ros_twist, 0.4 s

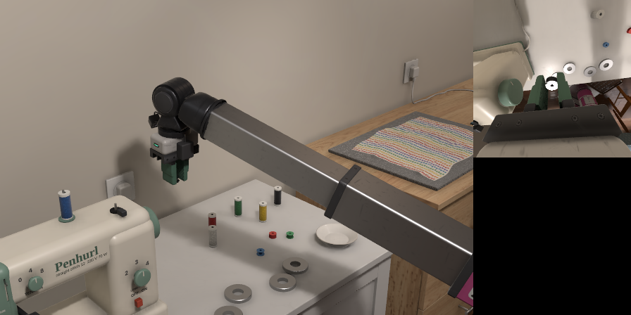R 380 904 282, 2 4 -100, 70 -71 -1, 19. Camera -904 706 899, 91 4 -41, 4 -100 -1

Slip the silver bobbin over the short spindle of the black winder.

twist: {linear: {x: -0.185, y: 0.094, z: 0.107}, angular: {x: -0.01, y: 0.01, z: 0.00}}
gripper: {position: 0.014}
